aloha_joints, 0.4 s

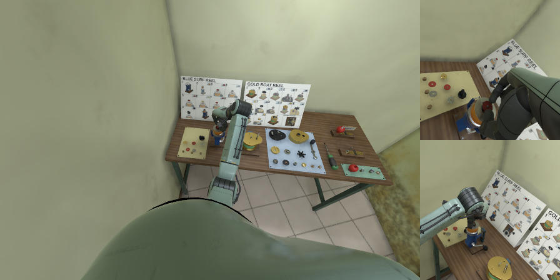R joints 34 29 89 26 -89 -38, 661 -261 197, 3 1 -100, 98 20 3, 8, tips 23 36 129, 24 73 131, 9 54 76, -13 52 67. Torso joints 713. Camera 100 -23 884, 57 -19 -80, -31 -95 0
[0.588, 0.513, 1.560, 0.457, -1.558, -0.668, 0.07, 0.023, 0.036, 0.129, 0.024, 0.073, 0.131, 0.009, 0.054, 0.076, -0.013, 0.052, 0.067, 0.713]

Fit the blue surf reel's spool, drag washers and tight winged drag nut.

[0.589, 0.519, 1.523, 0.457, -1.531, -0.683, 0.00, 0.023, 0.040, 0.127, 0.024, 0.070, 0.129, 0.009, 0.054, 0.077, -0.013, 0.051, 0.068, 0.713]
